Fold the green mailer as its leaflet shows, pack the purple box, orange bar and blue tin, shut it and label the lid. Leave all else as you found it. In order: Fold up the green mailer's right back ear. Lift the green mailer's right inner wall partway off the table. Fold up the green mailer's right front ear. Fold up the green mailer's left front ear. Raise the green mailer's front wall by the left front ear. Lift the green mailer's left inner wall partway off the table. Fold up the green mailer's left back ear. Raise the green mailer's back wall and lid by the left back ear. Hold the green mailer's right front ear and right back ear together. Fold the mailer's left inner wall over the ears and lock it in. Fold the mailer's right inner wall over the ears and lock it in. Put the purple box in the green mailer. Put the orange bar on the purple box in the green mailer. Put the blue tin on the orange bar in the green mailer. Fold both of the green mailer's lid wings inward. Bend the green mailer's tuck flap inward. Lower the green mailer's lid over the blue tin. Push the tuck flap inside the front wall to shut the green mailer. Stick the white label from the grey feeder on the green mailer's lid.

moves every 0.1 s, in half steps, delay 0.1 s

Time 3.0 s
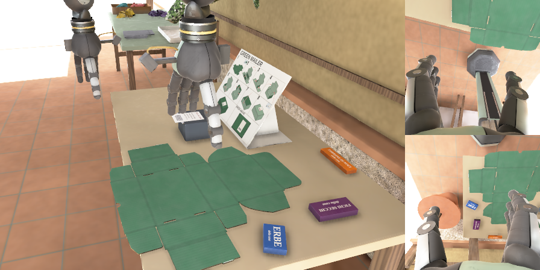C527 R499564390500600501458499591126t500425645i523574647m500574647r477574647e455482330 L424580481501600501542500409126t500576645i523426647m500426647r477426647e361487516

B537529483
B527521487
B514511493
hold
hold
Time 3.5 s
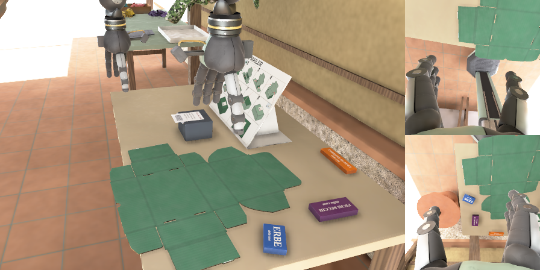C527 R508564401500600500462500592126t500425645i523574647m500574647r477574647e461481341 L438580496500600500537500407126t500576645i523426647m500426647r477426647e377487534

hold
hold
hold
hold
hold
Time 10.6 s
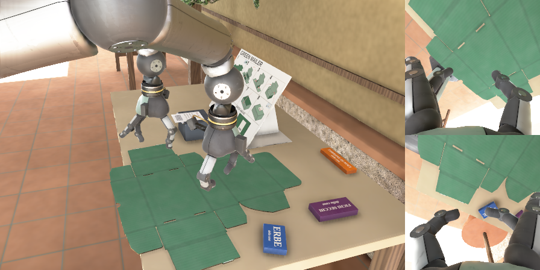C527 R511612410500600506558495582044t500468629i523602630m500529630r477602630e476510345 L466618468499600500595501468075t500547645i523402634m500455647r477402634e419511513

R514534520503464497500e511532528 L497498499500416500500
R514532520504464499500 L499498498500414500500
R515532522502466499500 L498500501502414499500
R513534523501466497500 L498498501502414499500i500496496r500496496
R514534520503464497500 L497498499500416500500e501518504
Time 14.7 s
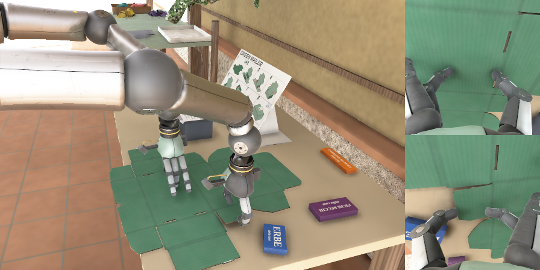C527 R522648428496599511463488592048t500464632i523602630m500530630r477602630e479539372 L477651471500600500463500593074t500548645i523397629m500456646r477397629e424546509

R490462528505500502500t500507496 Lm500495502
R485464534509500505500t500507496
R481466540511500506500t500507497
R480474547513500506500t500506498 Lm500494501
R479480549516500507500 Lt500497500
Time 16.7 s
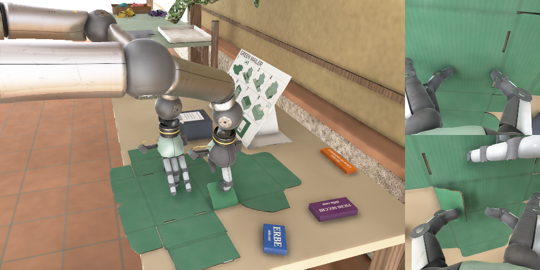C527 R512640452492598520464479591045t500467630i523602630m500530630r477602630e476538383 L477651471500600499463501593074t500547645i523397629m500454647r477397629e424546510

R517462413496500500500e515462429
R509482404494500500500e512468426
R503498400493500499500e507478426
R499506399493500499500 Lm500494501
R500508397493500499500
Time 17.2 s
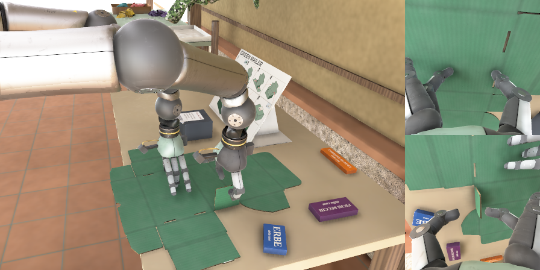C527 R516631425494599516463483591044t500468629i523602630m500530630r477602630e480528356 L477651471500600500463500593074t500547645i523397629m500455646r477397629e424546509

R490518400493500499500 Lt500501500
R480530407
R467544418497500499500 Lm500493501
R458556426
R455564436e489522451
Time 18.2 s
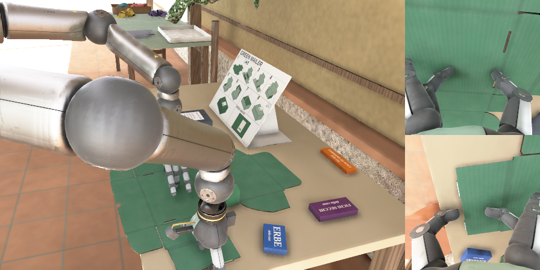C527 R503654390496599512463488592044t500468629i523602630m500530630r477602630e476538330 L477651471500600499463501593074t500548645i523397629m500455646r477397629e424546510

hold
R499504503501500502500
Rt500500502 Lm500492501
R500504504 Lm500492502
R497502514t500499503
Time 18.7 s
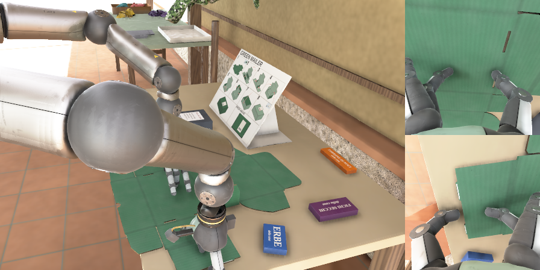C527 R503655390496599511463488592043t500469628i523602630m500530630r477602630e476539331 L477651471500600499463501593074t500547645i523397629m500455646r477397629e424546510

R495500526
R496500523
Lm500491501
R499494509503498501500t500502501 Lt500500501
R500486506t500503501
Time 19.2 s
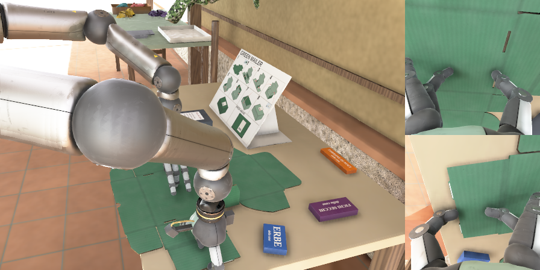C527 R503654393496599511463489592046t500466630i523602630m500530630r477602630e477539332 L477651471500600499463501593074t500547645i523397629m500455647r477397629e424546510

R500476506t500504500
R497470510t500505499
R496466512 Lm500490501
R494466517t500506498
R492464523t500506497
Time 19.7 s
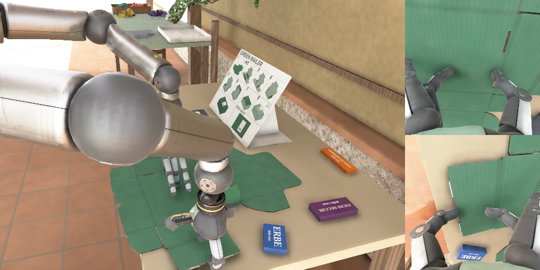C527 R503649393495599511463488592046t500465631i523602630m500530630r477602630e477536331 L477651471500600499463501593074t500547645i523397629m500455647r477397629e424546510

R491464527t500507497
R490464530503500501500t500508496
R489466532508500503500 Lm500489500
R491476525t500508497
R497492514
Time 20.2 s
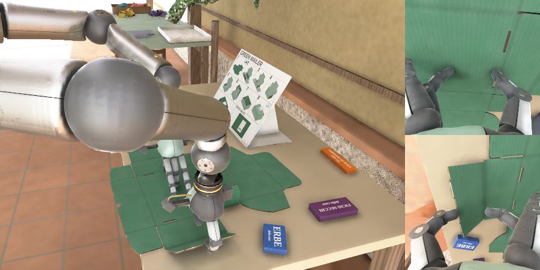C527 R501639398494599514463485592044t500468628i523602630m500530630r477602630e476532330 L477651471500600499463501593074t500547645i523397629m500455647r477397629e424546510

R509520484508498503500t500506499e494506485
R519546456513500506500
R519566450513500506500t500499501
R513572467512500504500t500496502 Lt500501500
R506552487
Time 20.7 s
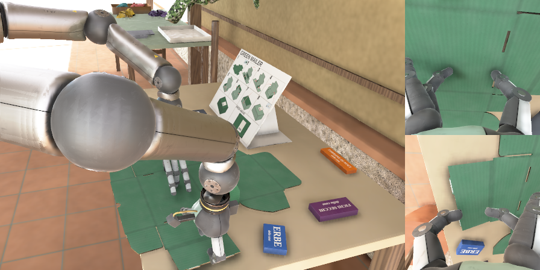C527 R503647392491597521463477590039t500473627i523602630m500530630r477602630e475536325 L477651471500600500463500593075t500546645i523397629m500454646r477397629e424546509

R501520497503500501500
R496502512t500498501
R491500521t500498501 Lt500501500
R485492534
R482480542498500501500t500499500
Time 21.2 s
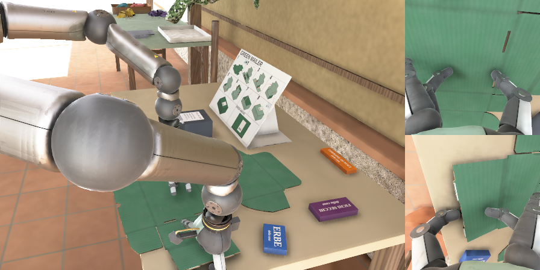C527 R504653392490597524464474590043t500469629i523602630m500530630r477602630e474541325 L477651471500600500463500593075t500547645i523397629m500454646r477397629e424546509

R483456543497500499500
R486436540e505462513 Lm500490501
R485432538
R482436542t500501500
R481440550
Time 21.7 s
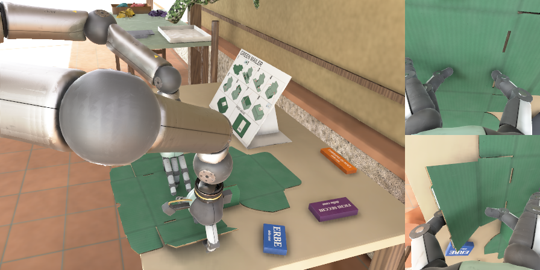C527 R499640403491597523464475590045t500467629i523602630m500530630r477602630e476533329 L477651471500600500463501593075t500547645i523397629m500454646r477397629e424546510

R479446556
R475454562
R473464567t500502499
R472474571t500503499
R474480569e510486556
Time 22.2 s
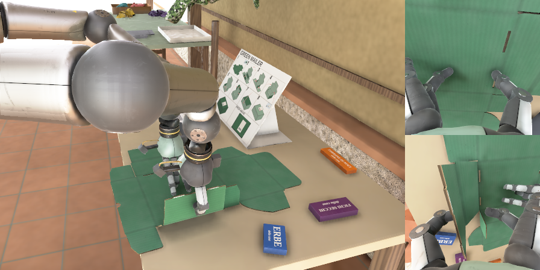C527 R493627419491597523463475590044t500467629i523602630m500530630r477602630e479529339 L477651471500600499463501593075t500547645i523397629m500455646r477397629e424546510

R491478521e502484516 Lt500501501
R517474457t500502500 Lm500490502
R522480420500500500500
R511492414497500499500
R473500433493500499500 Lm500490501
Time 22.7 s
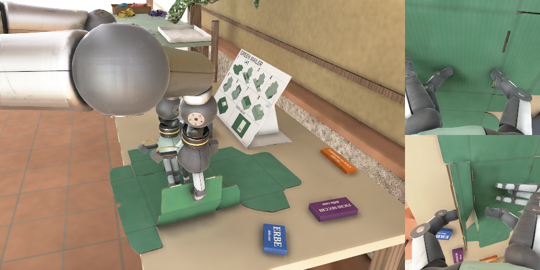C527 R493621414491597522463476590042t500469628i523602630m500530630r477602630e476525330 L477651471500600499463501593075t500547645i523397629m500455647r477397629e424546510

R432504458490500497500t500500501e488494464 Lt500501500
R411508471490500496500t500499500e491494478
R406510471488500496500e496498489
R421528475490500497500t500499500e501512497
R434554481493500499500e506524510
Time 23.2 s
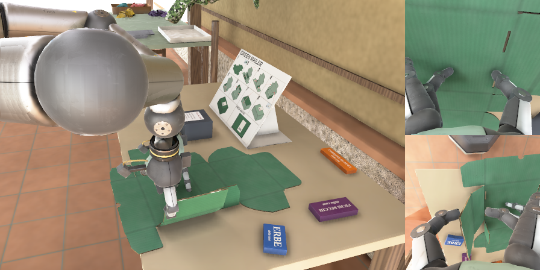C527 R474623402495599514463485592043t500469629i523602630m500530630r477602630e474526324 L477651471500600499463501593075t500547645i523397629m500455647r477397629e424546510

R460576490496500500500 Lm500489500
R485588500
R497590503
R497586503
R497570503
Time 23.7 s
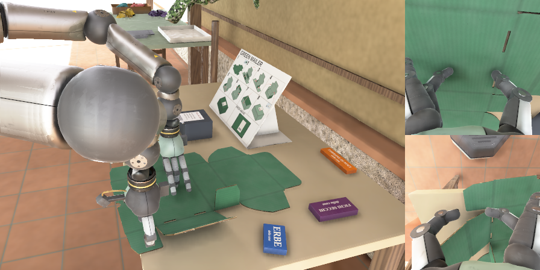C527 R467643401495599511463488592043t500469629i523602630m500530630r477602630e476536329 L477651471500600499463501593075t500547645i523397629m500454647r477397629e424546510

R500554504e504528520
R500532504
hold
hold
R494502513 Lt500502500
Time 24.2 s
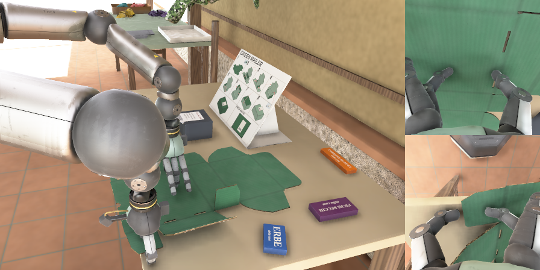C527 R466655401496599511463488592043t500468628i523602630m500530630r477602630e477542332 L477651471500600499463501593075t500547645i523397629m500454647r477397629e424546510

R493500525t500500502
R493500520
R496498512
R497492508
R499482507t500504501
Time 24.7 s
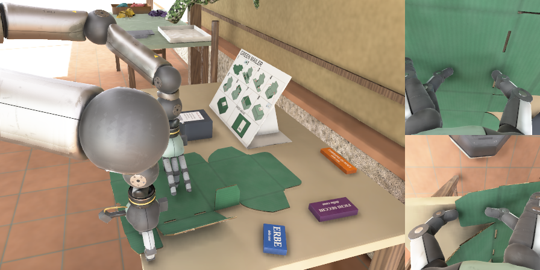C527 R465654404496599511463488592047t500465629i523602630m500530630r477602630e477542335 L477651471500600499463501593075t500547645i523397629m500455646r477397629e424546510

R499472507 Lt500501501
R497466510t500506499
R495464515
R493464520t500507498
R491462525503500501500
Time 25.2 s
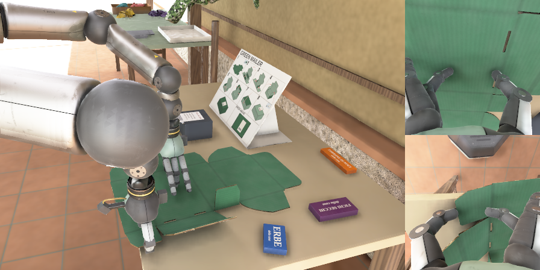C527 R465648405495599511463488592047t500465631i523602630m500530630r477602630e477539334 L477651471500600500463500593075t500547645i523397629m500455646r477397629e424546510

R488462530505500502500t500508497 Lm500488500
R485462538510498504500t500509497
R484468545513498506500t500509497e501488504
R481474550516500507500e501494504 Lm500488501
R480480553518500508500e500504500
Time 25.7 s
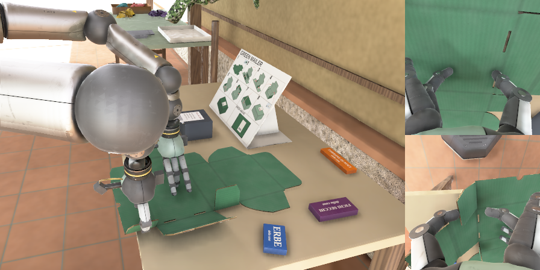C527 R462637413493598518463481591041t500471627i523602630m500530630r477602630e478534335 L477651471500600500463500593075t500547645i523397629m500454646r477397629e424546509

R480490553516500507500t500502502 Lt500501500
R480500551513500506500t500500502
R479514549505500502500t500498503 Lt500499500i500501501m500501501r500501501
R480528547497500499500t500496503 Lt500495500i500505504m500509500r500505504
R482542546490498496500t500495502 Lt500492499i500506505m500513499r500506505
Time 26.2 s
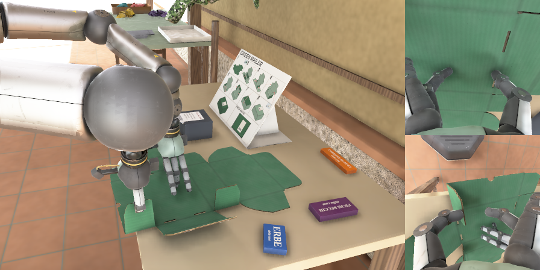C527 R456637426489596527464471589038t500474628i523602630m500530630r477602630e480539344 L477651471500600499463501593075t500547645i523398629m500454647r477398629e424546510

R483552543487500494500t500495501 Lt500492500i500506505r500506505
R484558536490500496500t500496501e500530580 Lt500493500i500506505m500508500r500506505
R489554526t500496501e497528551 L495514504t500495501i500506505m500505501r500506505
R494530513 L493496505t500496500i500507505m500504501r500507505
R498504501 L490476506t500492500i500502502m500510500r500502502
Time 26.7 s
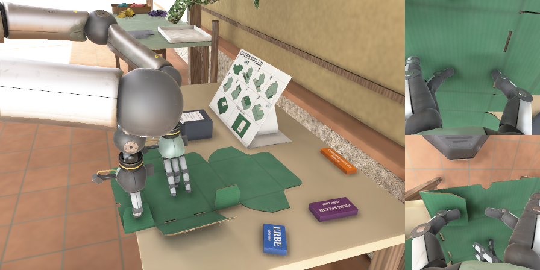C527 R453650435492598519463480591043t500469629i523602630m500530630r477602630e480545360 L477651471500600500463500593074t500547645i523406636m500456646r477406636e424546509

R505470485 L474460506t500484498m500524496
R510440470 L456458509t500474495i500501500m500537489r500501500
R515430455t500499500 L439464514t500504498i500490491m500492498r500490491
R518434448 L428472518497500499500t500508495i500489491m500483497r500489491
R521438444t500501499 L423486524493500499500t500509491m500482494
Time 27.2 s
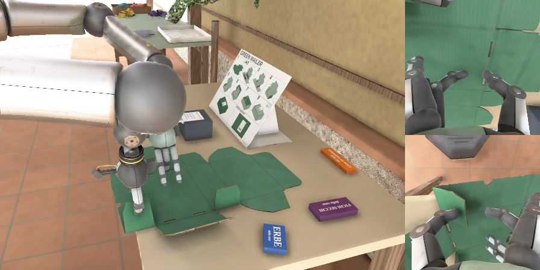C527 R456639428492598519463479591045t500467630i523602630m500530630r477602630e480537348 L466642474500600500463500593037t500532643i523405635m500477642r477405635e416541522

R521444451500498500500e492454441 L426498530491500499500t500499487m500498488
R527458470497484497500e495458472 L427502533490500497500t500491491m500502500
R533472491494470496500 L425504532490500497500t500487498i500503503m500517497r500503503e429500559
R534480504491464495500 L425506532490498497500t500505503i500501500m500500496r500501500
R536480505491464493500 L428512529492500497500t500506500m500498494
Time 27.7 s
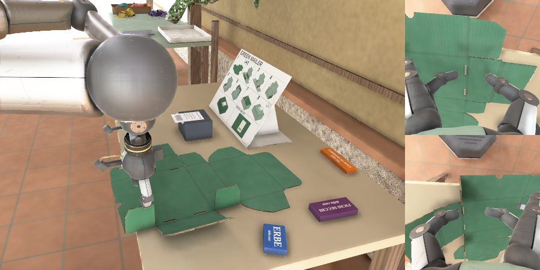C527 R462628420492598517452481586044t500468629i523602630m500530630r477602630e479528341 L448642481503600493463508593041t500529631i523398629m500470637r477398629e401541536

R534478504493464492500 L434528518495500498500t500505497i500499499m500494497r500499499
R533478502493464492500 L444544505t500499497m500500498
R537478500493464492500 L465552499t500494500i500498499m500513495r500498499
R535480501493464492500 L488548496t500502502i500497497m500499500r500497497
R536480503493464492500 L497530497t500498499m500499501
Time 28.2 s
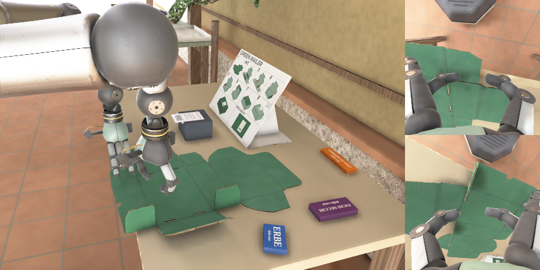C527 R472622420495600507425491565044t500468629i523602630m500530630r477602630e479521348 L433650486504599489463512592040t500532630i523400631m500473629r477400631e387546544

R532480504493464492500 L497510499t500501498m500493502
R525482509495462493500e496476534 L499500498t500500498
R520488513496462495500e496478534
R517492517499464496500
R511496517500464500500
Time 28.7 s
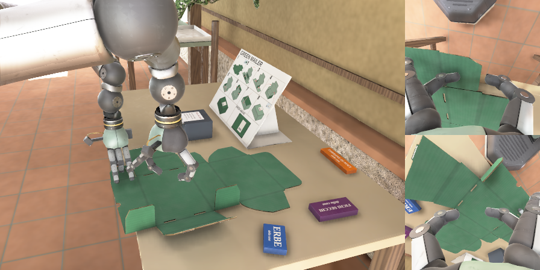C527 R481618423500600500405500532044t500468629i523602630m500530630r477602630e478514357 L433655485504599489463512592043t500531629i523398629m500470630r477398629e387548543

R508498520500462500500
R508498525500462500500
R506498526500462500500
R505498524502462499500
R507498523502462499500
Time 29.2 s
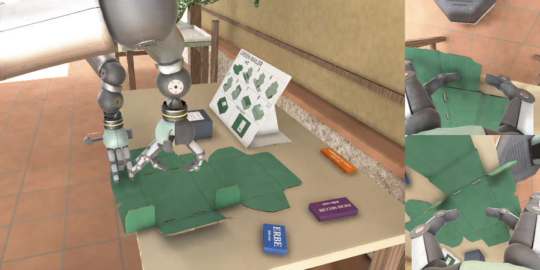C527 R484617430499600500400499496044t500468629i523602630m500530630r477602630e477513364 L433655485504599489463512592044t500531629i523398629m500470630r477398629e387548543

R507498523500462500500
R505500524500464500500
R504500522500466500500
R503498512500478500500e494492522
R501498502
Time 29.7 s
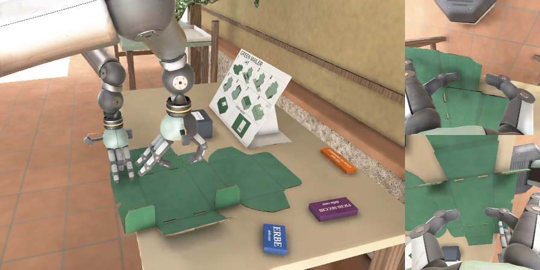C527 R486618436499600500407499463044t500468629i523602630m500530630r477602630e476511371 L433655485504599489463512592044t500531629i523398629m500470630r477398629e387549543

hold
hold
hold
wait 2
L499498496
hold
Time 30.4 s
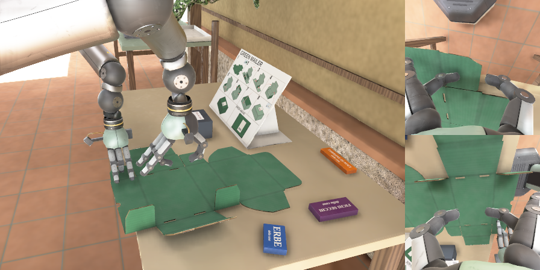C527 R486618437499600500407499462044t500468629i523602630m500530630r477602630e476511371 L433655485504599489463512592044t500531629i523398629m500470630r477398629e387549543

hold
hold
Rt500499502i500499500m500502502r500499500
Rt500491510i500493506m500511511r500493506
Rt500479516i500484511m500527516r500484511
Rt500466515i500478513m500533514r500478513
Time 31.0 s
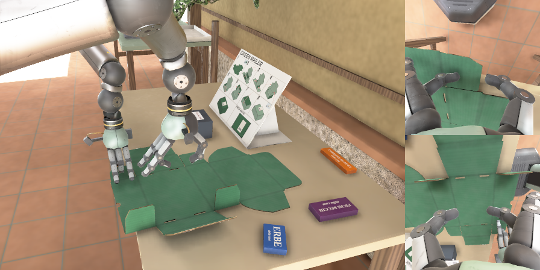C527 R486618437499600500407499462055t500463635i523597634m500537637r477597634e476511371 L433654485504599489463512592044t500531629i523398629m500470630r477398629e387549543

Rt500468508i500481510m500528506r500481510
Ri500487506r500487506
Rt500487498m500510499
hold
hold
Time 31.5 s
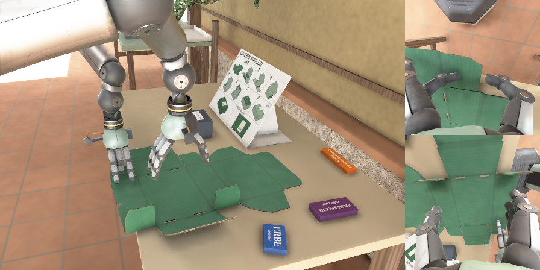C527 R486618437499600500407499462126t500426645i523575647m500573646r477575647e476511371 L433654485504599489463512592044t500531629i523398629m500470630r477398629e387549543

R495508504t500505499i500496500m500495500r500496500
R492516512t500509500i500493500m500490500r500493500
R491520514t500512500i500490500m500488500r500490500
R493520514t500510500i500490500m500489500r500490500
R493522514t500508500i500490500m500490500r500490500
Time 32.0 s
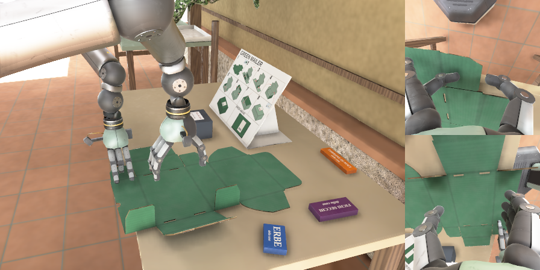C527 R485621439499600500407499462110t500435645i523565647m500563647r477565647e476513374 L433655485504599489463512592044t500531629i523398629m500470630r477398629e387549543

R494524511t500506500i500490500m500489500r500490500
R494524507t500505500i500490500m500495500r500490500
R497524503t500506500i500496500m500496500r500496500
R497526499t500506500i500496500m500498500r500496500
R497528499t500503500i500497500m500495500r500497500
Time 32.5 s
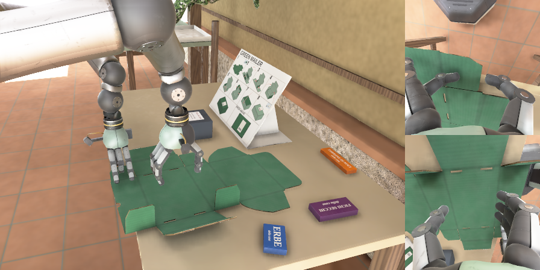C527 R484629442499600500407499462089t500445646i523553647m500552647r477553647e476519378 L433655485504599489463512592044t500531629i523398629m500470630r477398629e387549543

R497526499t500497500i500500499m500499500r500500499
R497526499t500500499i500499500r500499500
R497526499t500502500i500499500m500499500r500499500
R498526501t500515500i500493500m500493500r500493500
R498526501t500502500i500499500m500501500r500499500
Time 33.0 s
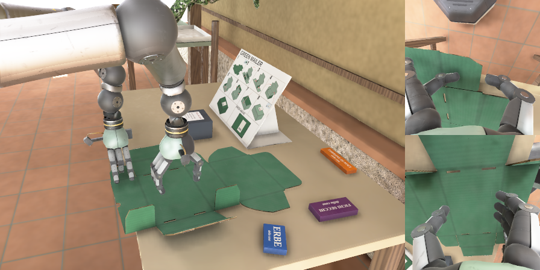C527 R483637443499600500407499462083t500448645i523549647m500548647r477549647e477524380 L433654485504599489463512592044t500531629i523398629m500470630r477398629e387549543

R497526499501500497500t500500499i500501500m500502500r500501500
R497528497
R499532498
R499544498t500499500
R499554498e497534519
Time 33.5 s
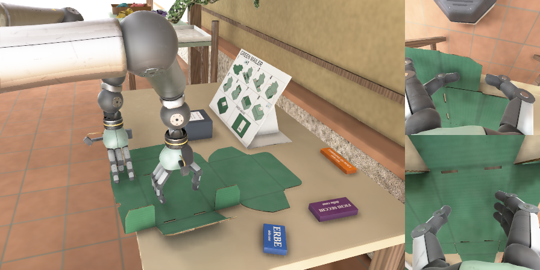C527 R483646443500600500407500463084t500448645i523550647m500550647r477550647e477531382 L433654485504599489463512592044t500531629i523398629m500470630r477398629e387549543

R499542498
R499524498
R497520497 L499500498
hold
hold
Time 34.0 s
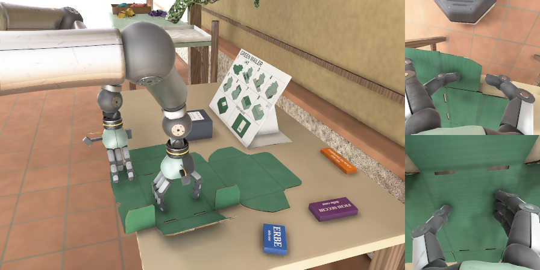C527 R483651443499600500407499462085t500448645i523551646m500551646r477551646e476533384 L432654485504599489463512592044t500531629i523398629m500470630r477398629e388548543

hold
R497524497 L507498486
R497528497m500499501r500499501 L515498477
L512498482
Ri500498501
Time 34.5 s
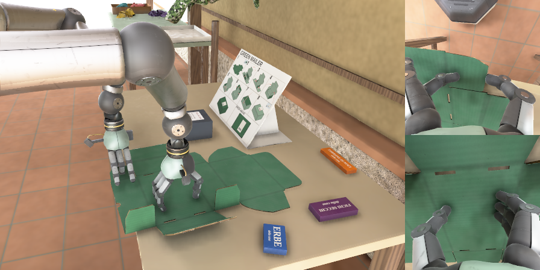C527 R484651443499600500407499462086t500448645i523552646m500551646r477552646e476534384 L434654483504599489463512592045t500533629i523398629m500470630r477398629e390549541

L503488497
Rm500498501r500498502 L503478497t500497499e504482500
Rr500497502 L504472494t500496499
Ri500497501m500497501 L505468491
L506466487t500495499
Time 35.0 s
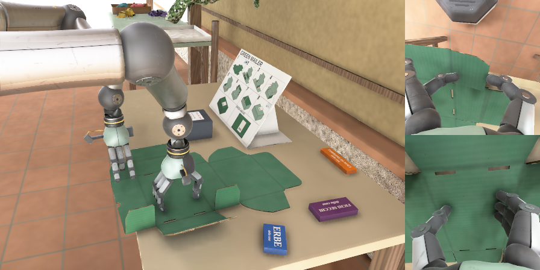C527 R484651443499600500407499462086t500448645i523552646m500552646r477552646e476534385 L434650482504599489463512592046t500534629i523398629m500470630r477398629e391546541

Rm500497501 L509464484
Rt500500501i500497501r500497501 L509464479497502499500t500495499
Rm500497501r500496501 L511464474495502498500t500495499
Ri500496501 L515464468490500497500
Rt500500501 L517466461488500496500t500495499
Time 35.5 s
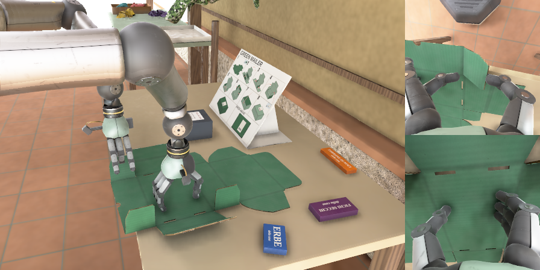C527 R484651443499600500407499462086t500448645i523551647m500551647r477551646e476534384 L436641477505599486463515592044t500532629i523398629m500470630r477398629e392542541

Rm500497501 L519472456485500495500
L520478453484500493500t500497500
Rm500496501 L521488451484500493500t500499500
L521498451487500494500t500502501e515510490
L520514453496500500500t500503501e536510477
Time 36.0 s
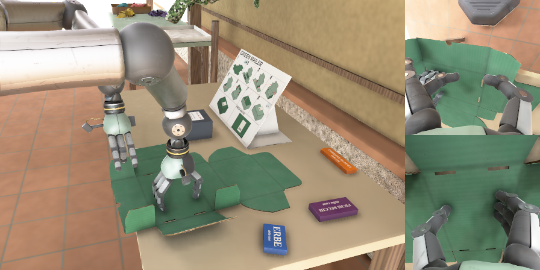C527 R484651443499600500407499462085t500448645i523551647m500551647r477551646e476534385 L441635465510596473464529589040t500528628i523398629m500470630r477398629e393543541

L518526454505500502500
Rr500496502 L518542454512500504500
L519554456515500505500
Ri500496500r500496501 L514560464t500501500
L510552477503500501500
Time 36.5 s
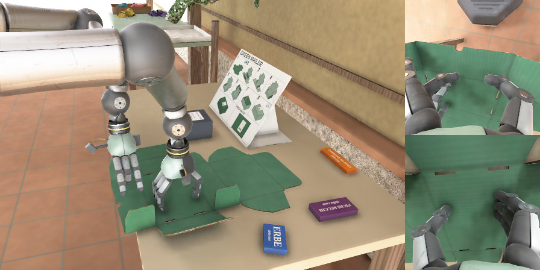C527 R484651443499600500407499462085t500448645i523551647m500551647r477551647e476534384 L446645453508598480464521591043t500531629i523398629m500470630r477398629e408548529

L504532490
Rr500496501 L500504500
L494466517e490472517
L488436535t500497500m500501500
L477444550503500501500t500494500m500505500
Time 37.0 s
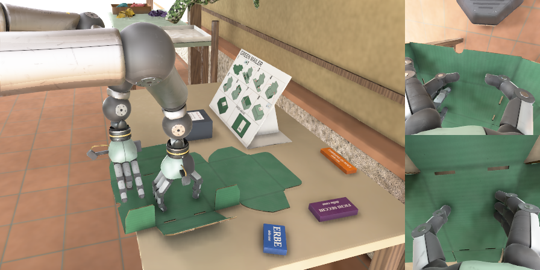C527 R483651443499600500407499462085t500447645i523550646m500551647r477551647e476534384 L446644454508598481464521591043t500531629i523398629m500470630r477398629e408547529

Rt500501500 L468464560508500503500t500490500m500508500
L473490552510500504500t500490500m500511500
L481506540513500506500t500497498i500501501m500506498r500501501
Ri500498501 L487514531514500507500t500503500i500499500m500500501r500499500
Rr500495501 L490512528513500506500t500501500m500501501
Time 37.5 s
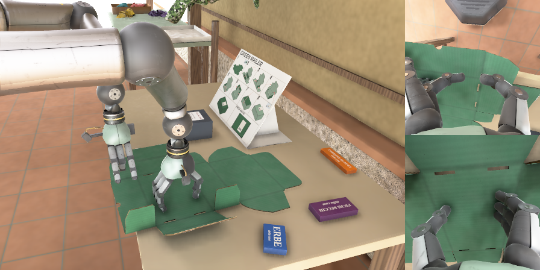C527 R483651443499600500407499462085t500447645i523550646m500551647r477551647e476534384 L439641466504599489463512592025t500522628i523398629m500480629r477398629e403543534

L492508518508500503500t500498500m500502501
Lt500496500
Lt500494497i500501501m500510495r500501501
Lt500499500i500499499m500501500r500499499
Rt500502501 Lt500499500i500499499m500502500r500499499
